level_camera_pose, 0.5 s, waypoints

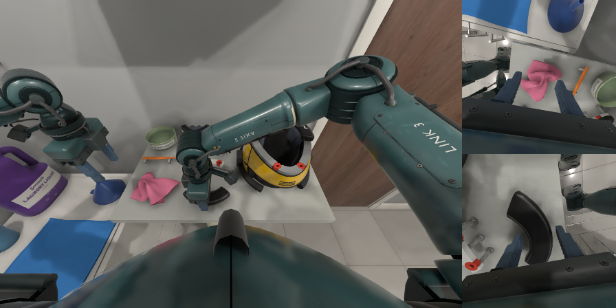R -77 433 225, 1 100 1, -1 1 -100, 59. L -340 329 260, 0 100 0, 0 0 100, 60. Base. Head 0 47. Camera 478, 0 73 68, 100 0 0
R481608306501600501499501400059 L415582315500600500500500600060 B500500500 E500500

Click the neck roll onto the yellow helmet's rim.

R481608306501600501500501400017
